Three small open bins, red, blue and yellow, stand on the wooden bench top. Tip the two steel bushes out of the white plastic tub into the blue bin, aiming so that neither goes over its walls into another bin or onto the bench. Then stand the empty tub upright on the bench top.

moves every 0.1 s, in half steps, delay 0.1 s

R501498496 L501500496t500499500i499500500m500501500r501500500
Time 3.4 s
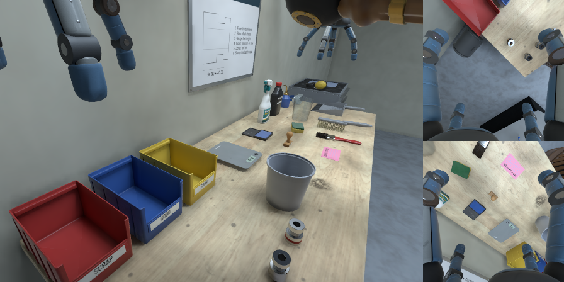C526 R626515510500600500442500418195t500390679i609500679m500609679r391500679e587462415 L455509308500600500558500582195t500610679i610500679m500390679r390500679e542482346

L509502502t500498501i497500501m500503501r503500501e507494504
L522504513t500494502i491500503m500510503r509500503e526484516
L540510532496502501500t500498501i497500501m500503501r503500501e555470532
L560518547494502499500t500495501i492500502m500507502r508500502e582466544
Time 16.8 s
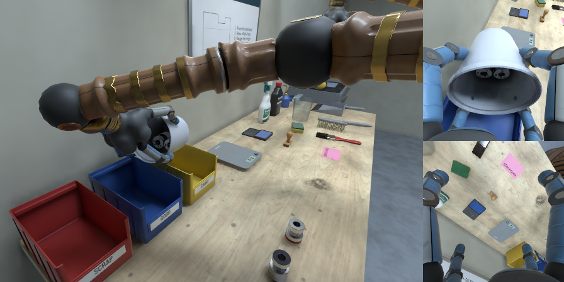C526 R626516510500600500442500418195t500390679i609500679m500609679r391500679e587462414 L458571400535548581574433508126t500573679i571501679m500427679r426502679e532509338

L461524482540498488500e420562394
L475516481537498489500t501476496i463514491m498519499
L489508480532498488500
L498500484527498492500t501475496r524501498
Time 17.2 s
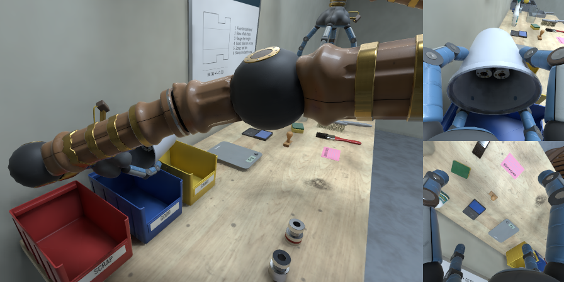C526 R626515510500600500442500418195t500390679i609500679m500609679r391500679e587462415 L450577398538524589568427491126t500573679i571501679m500427679r426502679e519520321

L501498487523498493500
L504500489521498493500
L504500489521500493500t501476496m498520498
L504496489519500493500
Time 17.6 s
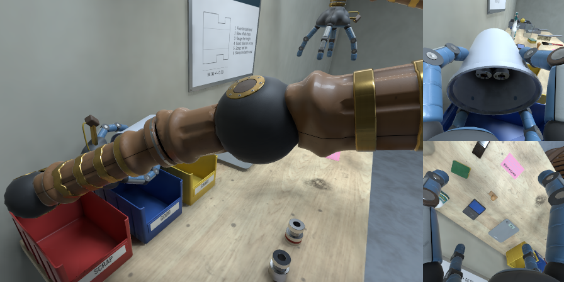C526 R626515510500600500442500418195t500390679i609500679m500609679r391500679e587462415 L449578396538510592564425482126t500572679i571500679m500427679r426502679e515526311

L503492485519500493500t501476495
L505488486519498493500t501476496m499519498r523500498
L508484484517498494500t501477496e483550418
L511480487515498494500e489542429
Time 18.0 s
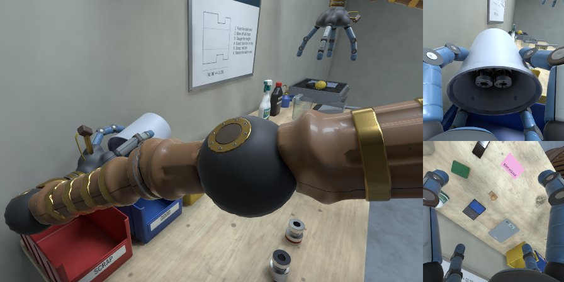C526 R626515510500600500442500418195t500390679i609500679m500609679r391500679e587462415 L447577395538498592561425473126t500572679i571500679m500427679r426502679e511535297

L511480485511498495500e496528456
L516492488t501477496i466514491m499519498e502512489
L515496492504500499500t501477496
L511498495t501477496i465514491
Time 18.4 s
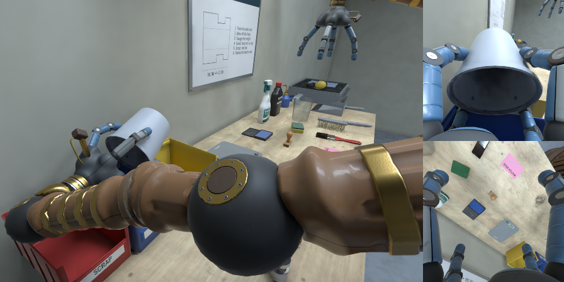C526 R626515509500600500442500418195t500390679i609500679m500609679r391500679e587462415 L447574393537492592559426469126t500573679i571501679m500428679r426503679e511538292

L512498497500500500500t501476496i464514491e503500503
Lt501477497i465513492
Lt501477497m499517499r522499498
Lt501476497i466513492
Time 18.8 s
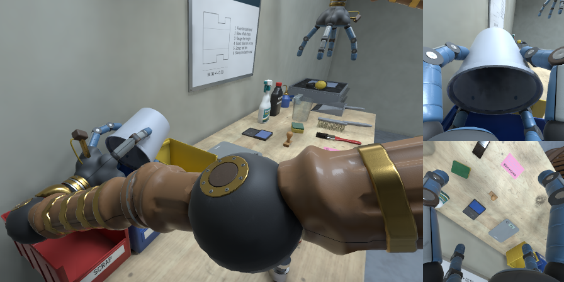C526 R626515510500600500442500418195t500390679i609500679m500609679r391500679e587462415 L447575393537492592559426469126t500574679i571502679m501429679r427504679e511538292

Lt501476497e498504484
L511496495t501476497e499502486
L509496496500500500500t501476497i465512492e505498503
L507494496498500500500t501476497e508496517
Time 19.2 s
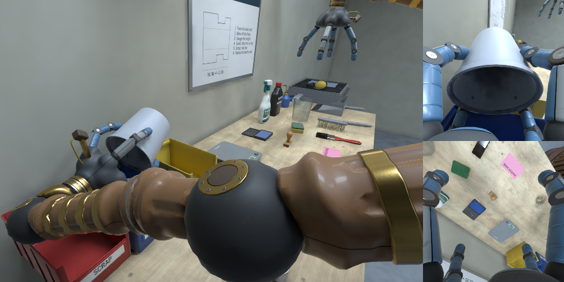C526 R626515510500600500442500418195t500390679i609500679m500609679r391500679e587462415 L447575393537492592559426469126t500574679i571502679m501429679r427504679e509538290

L506492499496500501500t501476497e508492517
L504490501497500503500t501475496i464512491e506488517
L506488501497500503500t501475496e503492503
L506488499497500503500t501475496e498496484
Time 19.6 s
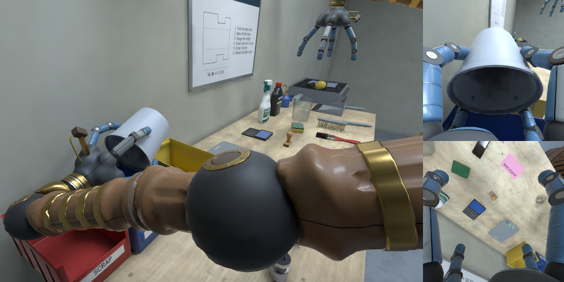C526 R626515510500600500442500418195t500390679i609500679m500609679r391500679e587462415 L446575394538496593560426472126t500574679i571502679m501429679r427503679e509536292

L503484497496500501500t501476497e500492498
L504484499494500501500t501476497r521500498e508484533
L506486501495500503500t501476497i465512492e515476554
L511486502495500503500t501475497e516472558
